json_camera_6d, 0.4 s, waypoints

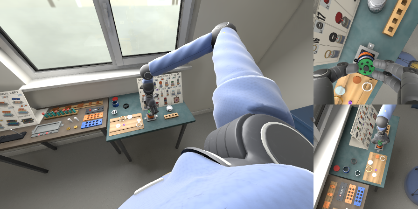R -52 58 888, 1 70 71, 57 58 -58, 33, tips 0 -29 158, 15 26 160, -15 27 160. Head -35 46. Camera 769, 0 -69 -72
{"arm": {"position": [-0.052, 0.058, 0.888], "rotation": [0.820, -0.416, 0.393, 0.572, 0.578, -0.581], "gripper": 0.033, "thumb": [0.000, -0.029, 0.158], "index": [0.015, 0.026, 0.160], "middle": [-0.015, 0.027, 0.160]}, "head": [-0.606, 0.803]}

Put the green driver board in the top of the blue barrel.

{"arm": {"position": [-0.052, 0.059, 0.889], "rotation": [0.819, -0.416, 0.394, 0.573, 0.579, -0.580], "gripper": 0.040, "thumb": [0.000, -0.033, 0.158], "index": [0.015, 0.030, 0.160], "middle": [-0.015, 0.031, 0.160]}, "head": [-0.604, 0.803]}
